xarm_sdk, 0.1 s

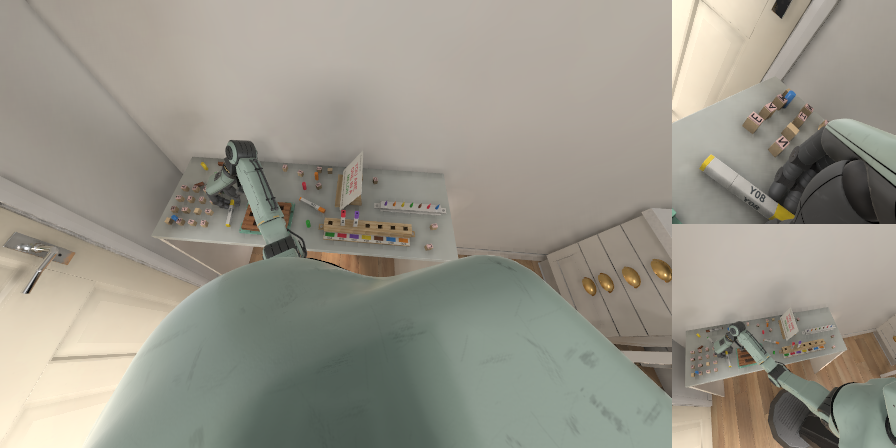R 698 45 19, -1 0 -100, 50 87 0, 18, tips 20 37 149, 31 75 150, 8 74 150, -13 48 79. Base. Head -33 62. Camera 83 -35 739, 39 -25 -88, -54 -84 0
arm.set_servo_cartesian([698.1, 44.8, 19.2, -179.8, -0.3, 150.1])
arm.set_gripper_position(136)
arm.move_thumb(19.8, 36.8, 149.1)
arm.move_index(30.5, 74.6, 149.9)
arm.move_middle(7.7, 74.1, 150.1)
arm.move_ring(-13.3, 48.4, 79.3)
base.move(0.0, 0.0, 0.0)
head.move(-33.0, 62.1)

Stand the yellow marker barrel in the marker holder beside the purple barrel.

arm.set_servo_cartesian([698.4, 45.1, 16.9, -179.9, -0.3, 150.1])
arm.set_gripper_position(0)
arm.move_thumb(19.8, 42.8, 149.0)
arm.move_index(30.5, 69.6, 149.9)
arm.move_middle(7.7, 69.1, 150.1)
arm.move_ring(-13.3, 48.7, 78.8)
